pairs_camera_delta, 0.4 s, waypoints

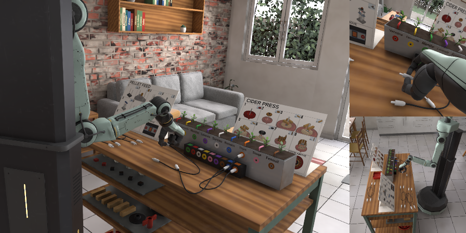R -37 142 1518, -28 86 42, 80 -4 60, 0, tips 23 42 128, 25 68 130, 8 54 75, -13 52 67. Base. Camera 1468, 5 -96 -28

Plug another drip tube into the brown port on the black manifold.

position x=+27 y=-88 z=-32 rotation rx=-0.7 ry=-0.4 rz=+0.7 grip=+1 thumb thumb_x=+3 thumb_y=+15 thumb_z=-8 index index_x=+2 index_y=-13 index_z=-8 middle middle_x=+0 middle_y=+0 middle_z=+1 ring ring_x=+0 ring_y=+0 ring_z=+0 | base forward=+0 left=+0 turn_left=+0.0
